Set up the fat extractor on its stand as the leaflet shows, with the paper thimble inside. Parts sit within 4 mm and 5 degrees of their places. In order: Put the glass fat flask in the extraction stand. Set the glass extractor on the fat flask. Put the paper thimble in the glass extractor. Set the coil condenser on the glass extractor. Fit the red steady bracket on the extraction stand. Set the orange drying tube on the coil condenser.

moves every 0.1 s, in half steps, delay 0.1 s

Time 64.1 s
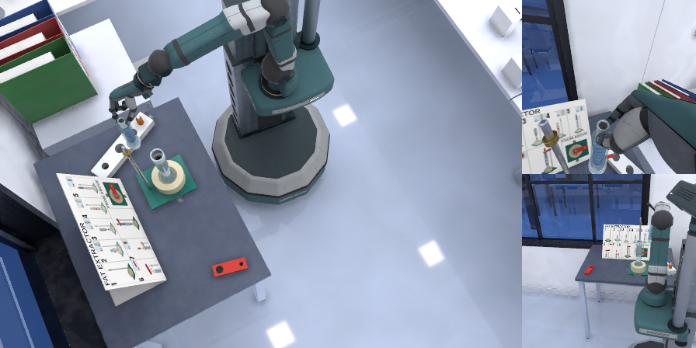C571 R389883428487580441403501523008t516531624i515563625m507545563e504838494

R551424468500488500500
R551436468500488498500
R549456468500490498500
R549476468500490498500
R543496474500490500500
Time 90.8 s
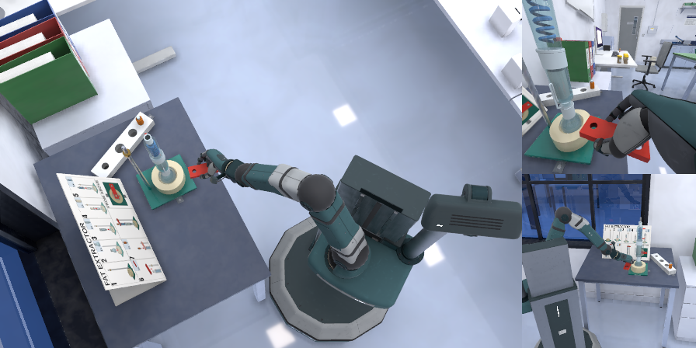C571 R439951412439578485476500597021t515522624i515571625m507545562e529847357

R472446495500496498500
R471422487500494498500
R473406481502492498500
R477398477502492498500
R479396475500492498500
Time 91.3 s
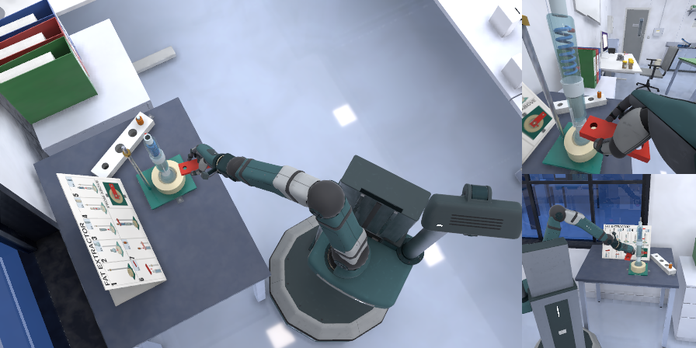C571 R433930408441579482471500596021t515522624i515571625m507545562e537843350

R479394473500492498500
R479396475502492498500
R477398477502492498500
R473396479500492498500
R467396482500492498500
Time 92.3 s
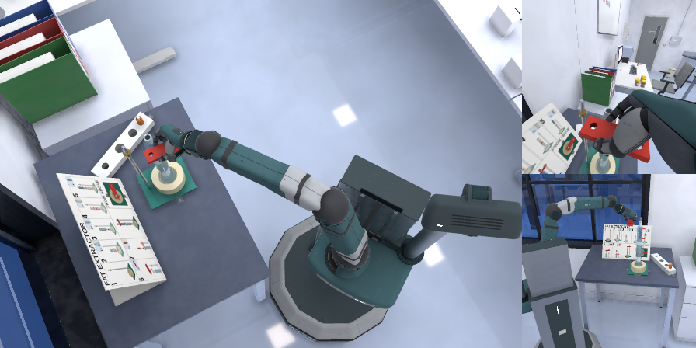C571 R411874402448582475458500591021t515522624i515571625m507545562e533844349

R415466526500496500500
R419492532500498500500
R441514525
R467526514
R488516505
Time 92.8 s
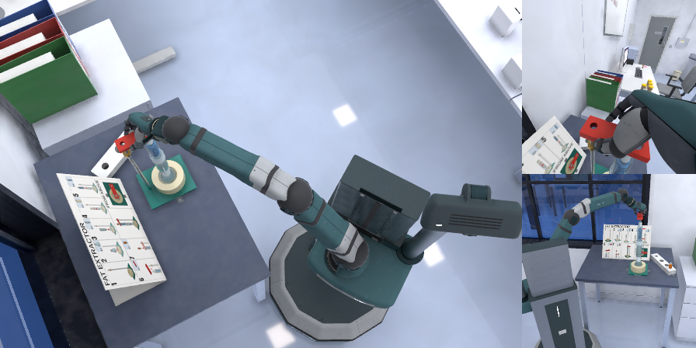C571 R395875408449582474456501590021t515522624i515571625m507545562e514855358

hold
hold
hold
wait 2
R500504500
R502508500
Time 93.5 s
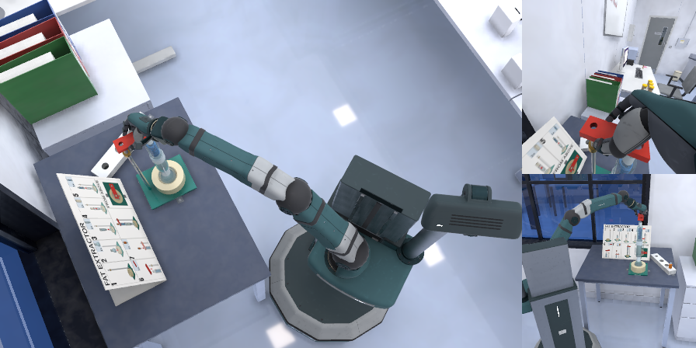C571 R395876408449582475456500590021t515522624i515571625m507545562e514855358

R502508500
R500508500
R500510500
R500512500
R500510500
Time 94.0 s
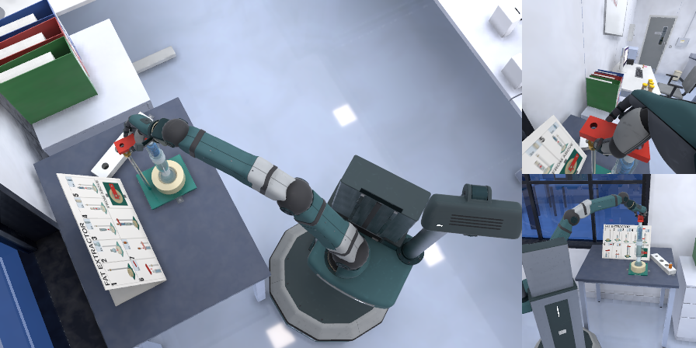C571 R395879408449582475456500590021t515522624i515571625m507545562e515855357

R500510500
R500510500
R502508500
R502508500
R500510500
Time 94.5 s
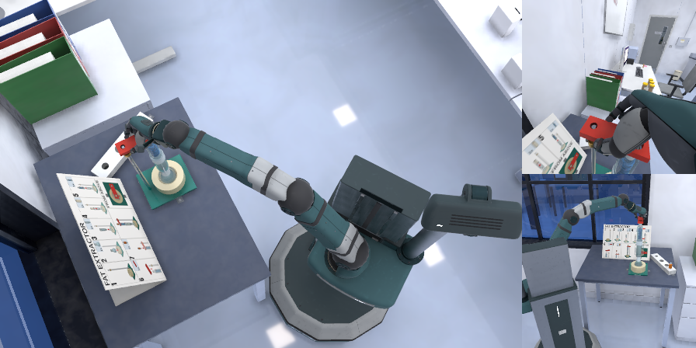C571 R395881408449582475456500590021t515522624i515571625m507545562e516854357

R500510500
R500510500
R500510500
R500510500
R500510500
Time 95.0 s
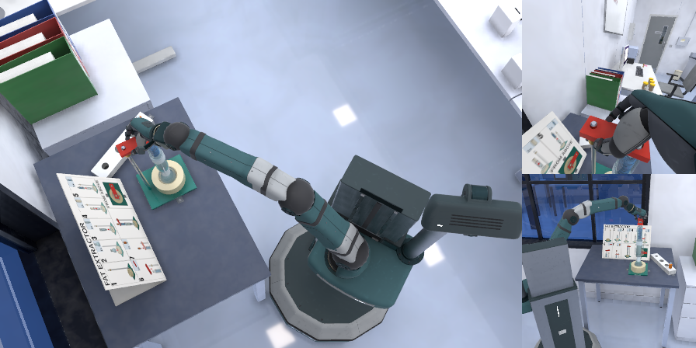C571 R395885408449582475456500590021t515522624i515571625m507545562e516854357

R502508500
R502508500
R500510500
R500510500
R500510500
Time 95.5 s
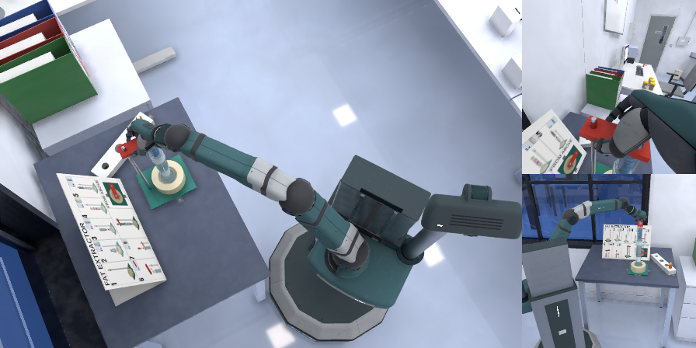C571 R395887408449582475456500590021t515522624i515571625m507545562e516854357

R502508500
R500508500
R500504500
R500504500
hold
hold
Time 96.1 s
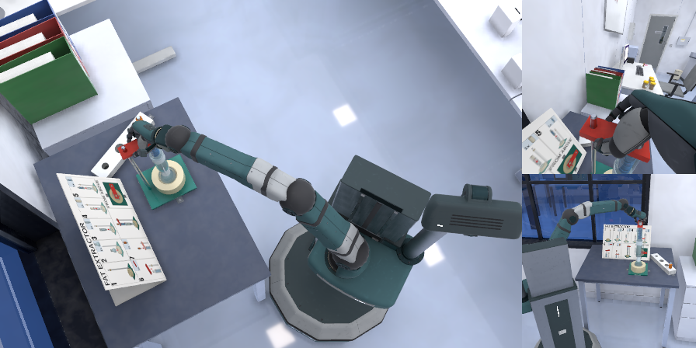C571 R395889408448582475456500590022t515522625i515572626m507545562e516853357

Rt501511498i502489498
R500502500t499500500i500499500
Rt500498500i500502500
Rt500496500i500504500
Rt500492500i500508500m500499503
R500496500m500499506
R506480504500502500500t500496500i500504500
R512468505m500500506
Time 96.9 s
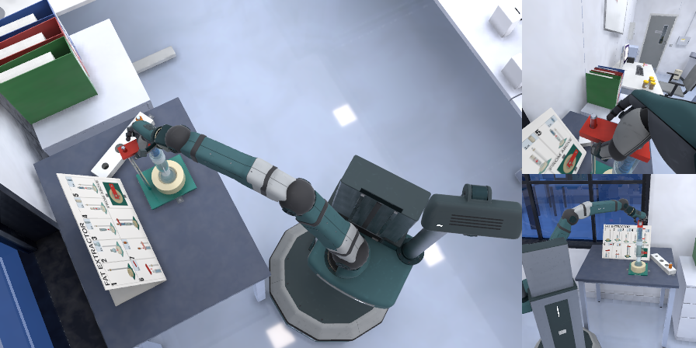C571 R396887408448582475457500590034t515514625i515580626m507544567e517853357

R510476504i500499500m500500506
Rm500499505
hold
hold
R507476514498504502500t500505500i500495500
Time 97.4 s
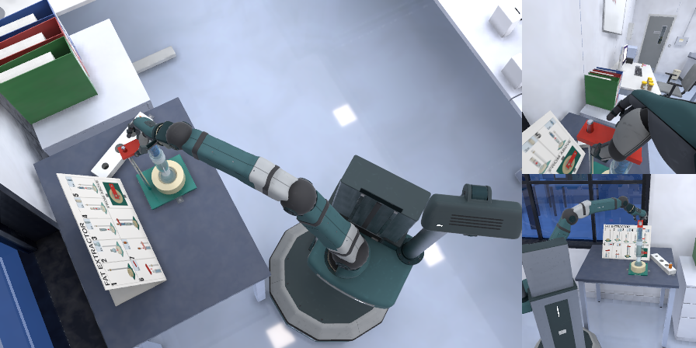C571 R397884409448582475457500590033t515513625i515580626m507543574e517853357

R511454531496510504500
R501464562494514504500t500505500i500495500
R486488587494518506500t500504500i500496500
R476520597494520508500t500503499i500496499
R476544593494518508500t500511498i501488498m500500498
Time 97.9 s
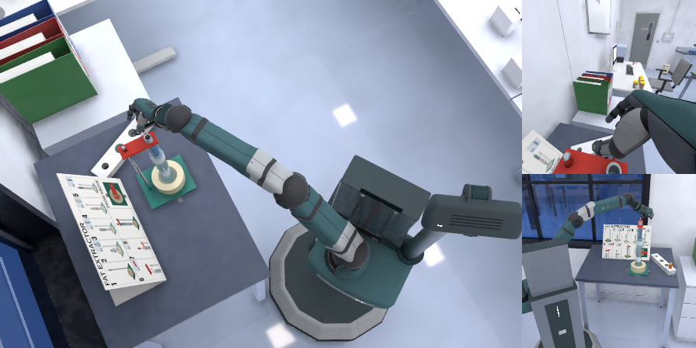C571 R394880429440578479472504596021t515521624i515571625m507543574e510861365

R482566583494516510500t500503499i500496499m499500500
R486580577494516510500t501508499i501493499m500500498
R493586566497516512500t500496501i499506501m500500502
R497594562499514512500
R501596554499512512500
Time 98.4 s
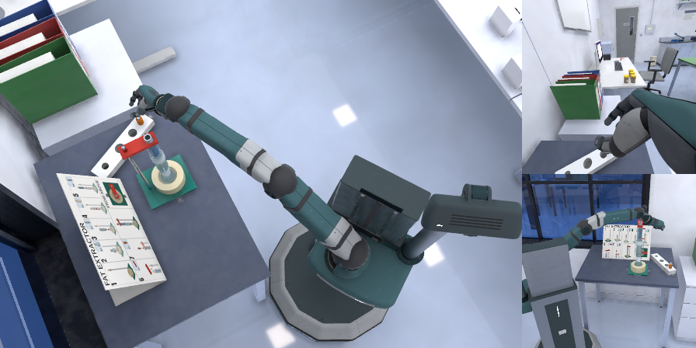C571 R391903448431571485485506599019t515523624i515571625m506543574e505871374

R502600550499512514500
R504600548499512516500i500501500
R504604544501512516500
R504604542501510516500
R504604540501510516500
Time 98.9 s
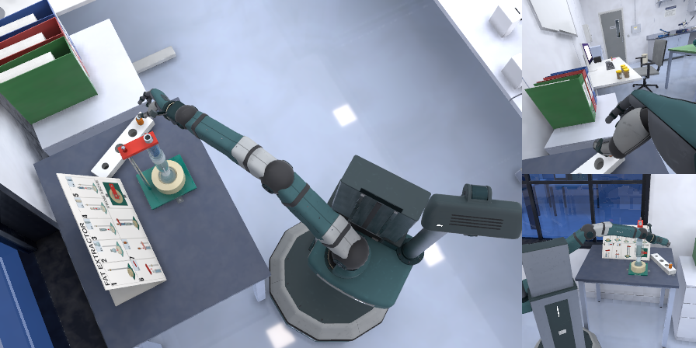C571 R391928459421561492494505600021t515522624i515572625m506543575e503879380

R500606536503508516500
R495606532503508518500
R489606531503506520500
R481604527505504518500
R469596517503502516500
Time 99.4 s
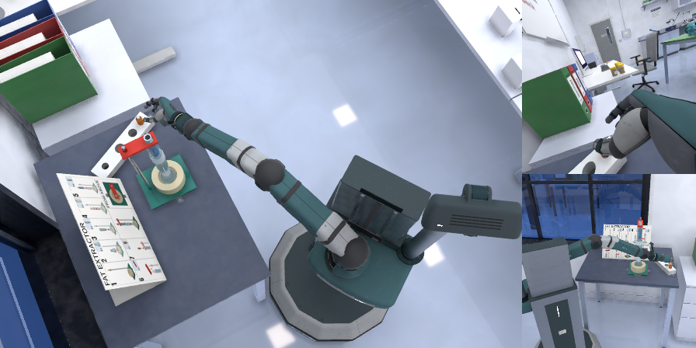C571 R388957468412548499499501600021t515522624i515572625m506543575e497899387

R460580510503500514500
R462558506
R470538501502498504500
R484516499
R496504500500500500500
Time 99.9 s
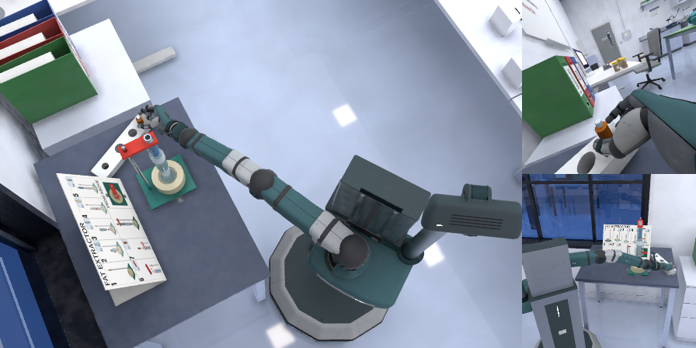C571 R379971469409542499499500600021t515522624i515572625m506543575e494923388

hold
hold
R500496500t500505500i500496500
R502492500
Rt500505500i500496500
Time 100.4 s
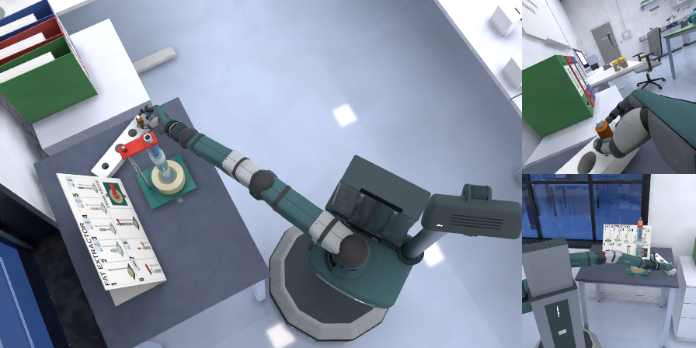C571 R379970469409542499499500600016t515525624i515569625m506543575e494923388

Rt500504500i500495500
Rt500504500
Rt500504500i500495500
Rt500499500i500497500
Rt500503499i500496499m500500499
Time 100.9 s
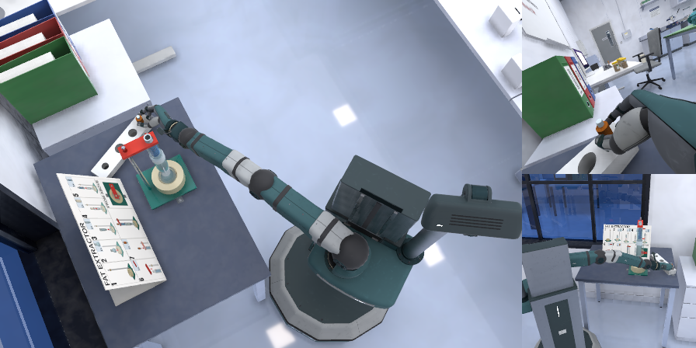C571 R379970469409542499499500600011t515528625i515565626m506543575e494922388

Rt500507498i501493498m500500497
Rt501511497i502491497
Rm500500497
Rt501511497i501491497m500500497
R500494498m500500497
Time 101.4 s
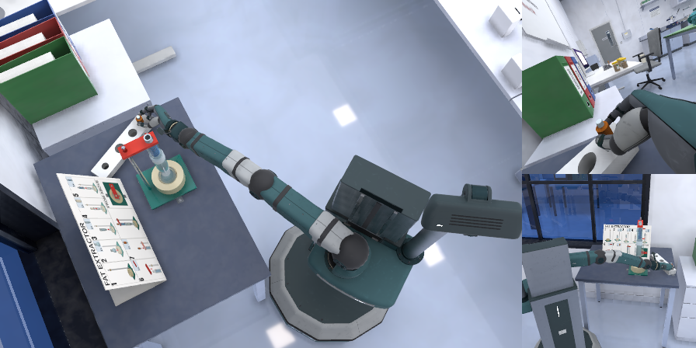C571 R379970469409542499499500600009t515530624i516564625m507543571e494922388

R500468498t501510498m500500497
R502440498m500500497
R517422487
R533412474m500500497
R542406464
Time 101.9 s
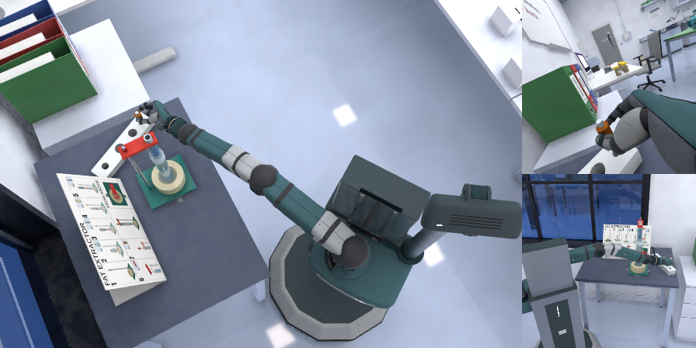C571 R383954466409542499499500600009t515530624i515564625m507543566e496902386

R544406460
R542406460m500501498
R538406460
R534404460
R532402460500498498500
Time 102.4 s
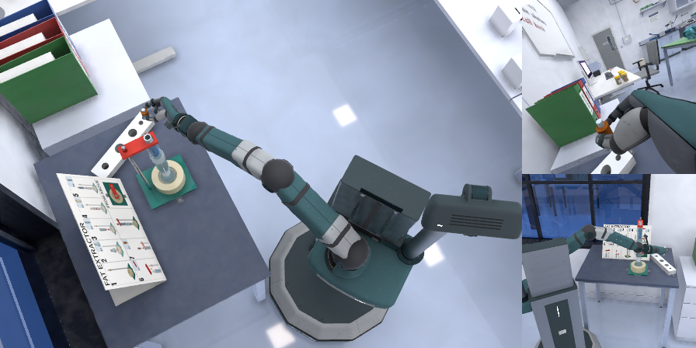C571 R395928456409542499499500600009t515530624i515564625m507544563e507873377

R530402461
R526400461500498500500
R520400461
R518400459500496500500
R516400457
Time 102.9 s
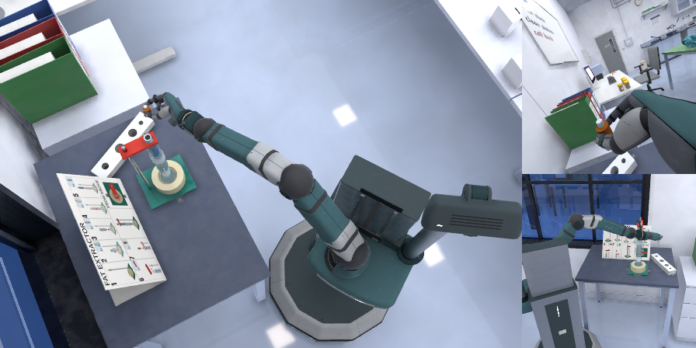C571 R402901445409542497497500600009t515530624i515564625m507544563e519856367

R514400457500496498500
R510400453500496498500
R506404448500494500500
R505410440500492500500
R507420432500492500500
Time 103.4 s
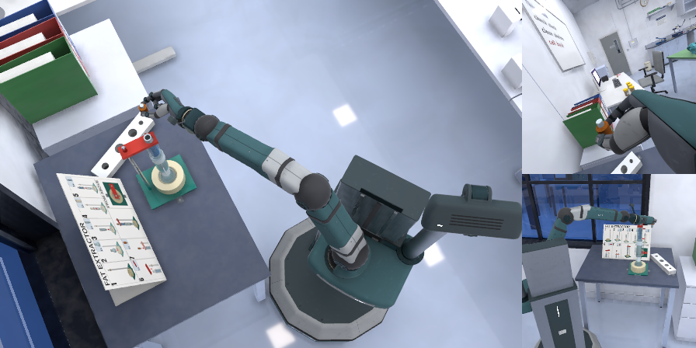C571 R405874432410542493492500600009t515530624i515564625m507544563e528847357

R510440421500490500500
R512466419500490500500
R511498439500492500500
R506520464
R501520482
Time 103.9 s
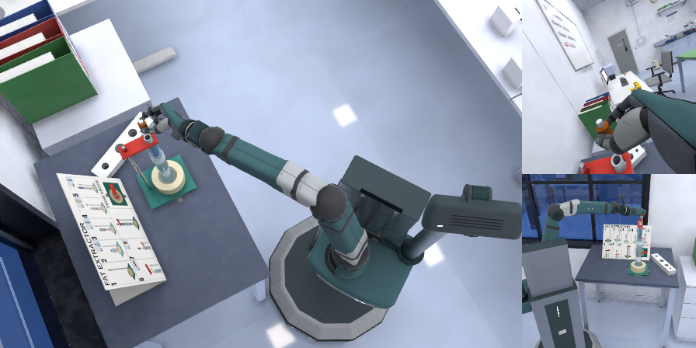C571 R408868415410542486485500599009t515530624i515564625m507544563e536843349

hold
hold
hold
R498500500500500498500
hold
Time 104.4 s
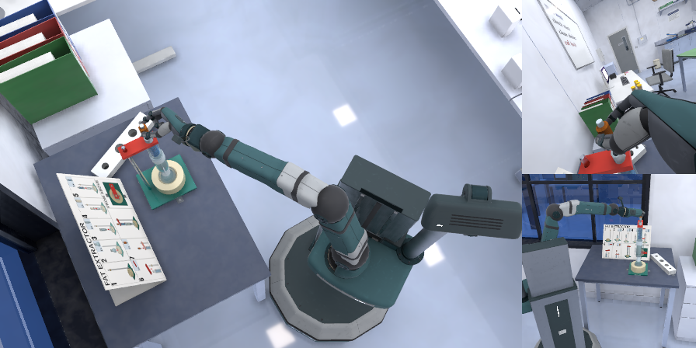C571 R408869414411542486484500599009t515530624i515564625m507544563e537843348

R500502500500500500500
R500506498
R500508498
R500510498498500502500
R500510498
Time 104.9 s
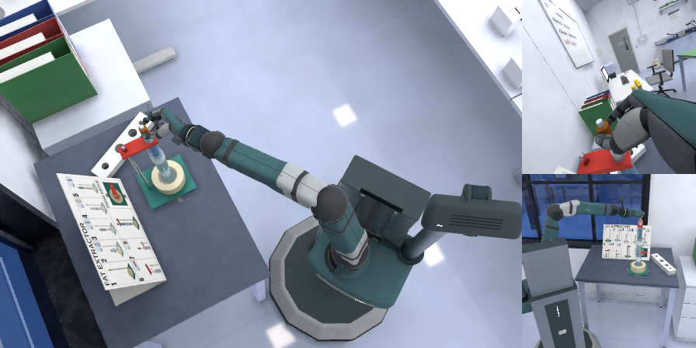C571 R408871414410542486484500599009t515530624i515564625m507544563e536843348

R500510500
R500510500
R500510500
R500510500
R502510500
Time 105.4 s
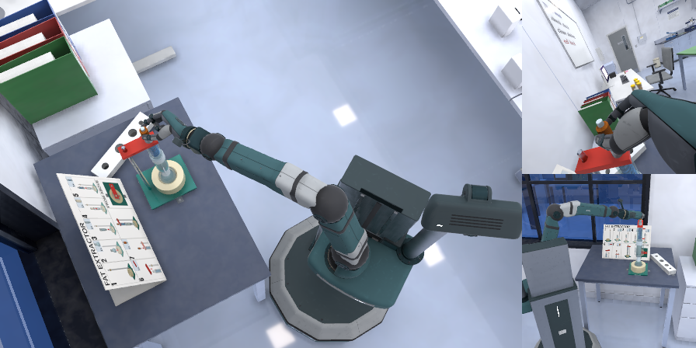C571 R408874414410541486484500599009t515530624i515564625m507544563e536843349

R502510500
R500510500
R500510500
R500510500
R500508500
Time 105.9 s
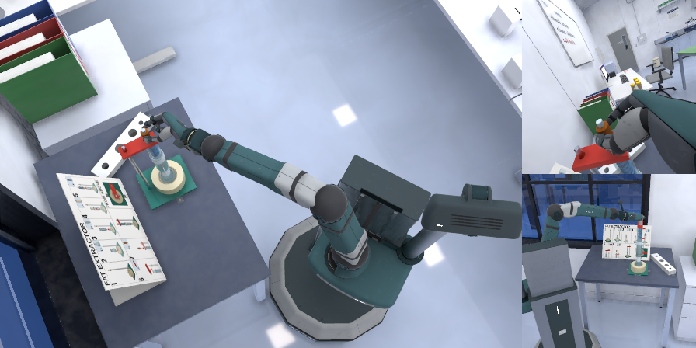C571 R408877414410541486484500599009t515530624i515564625m507544563e536843349

R500510500
R500508500
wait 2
Rt500508498i501493498
Rt500503499i500498499
R500500500t500499500i500501500
Rt500497500i500503500
Rt500495500i500505500
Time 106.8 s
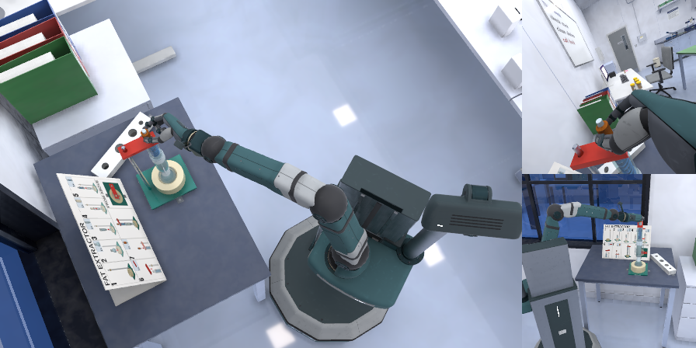C571 R408878414410541486484500599011t516529624i515566625m507544563e536843349

Rt500493500i500506500m500499505
Rt500495500i500503500m500499507
Rm500499507
Rt499499500m499500506
hold
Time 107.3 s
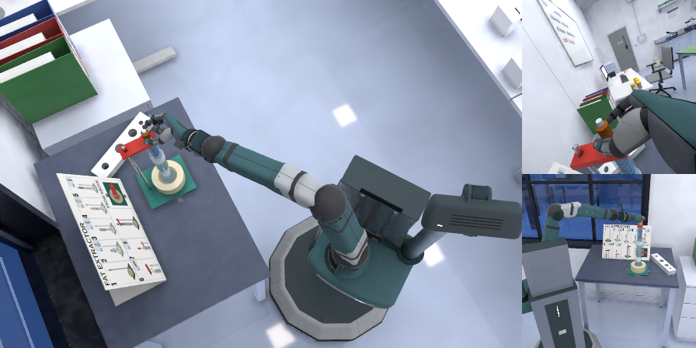C571 R408878414410542486484501599019t516522624i515571625m507543571e536843349

R502498500t500494500i500507500m500500502
R518482503500502500500t500487500i500513500m500500501
R538464502500504500500
R562456493500504498500
R577460484500504498500
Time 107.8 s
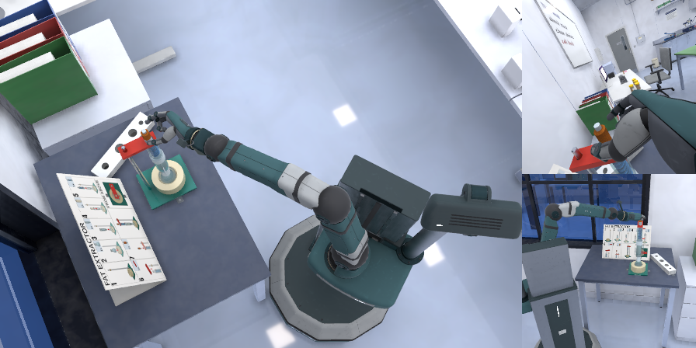C571 R416871414410542488487501599038t515510624i515583625m506543574e543841345

R581470476500504498500
R577476474500504500500
R561480477
R543486484500502500500
R522492491
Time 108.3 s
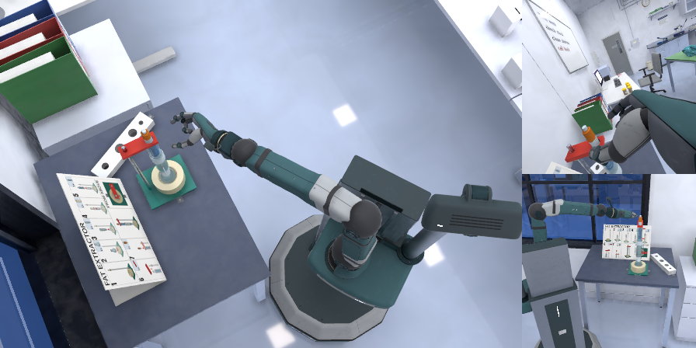C571 R433865408409541491490500599039t515509624i515584625m506543574e559838335

R506498498
R500500500
hold
hold
hold
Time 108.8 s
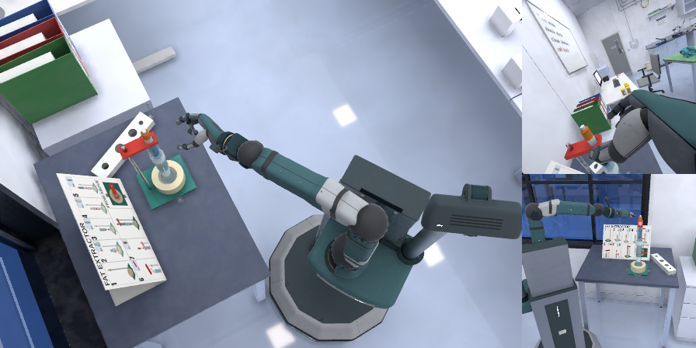C571 R435865408410542491490500600039t515509624i515584625m506543574e560838335

hold
hold
hold
hold
hold
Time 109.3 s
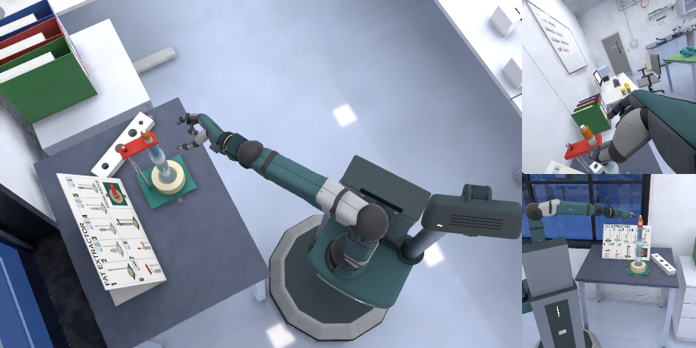C571 R435865408410542491490500600039t515509624i515584625m506543574e560838335

done
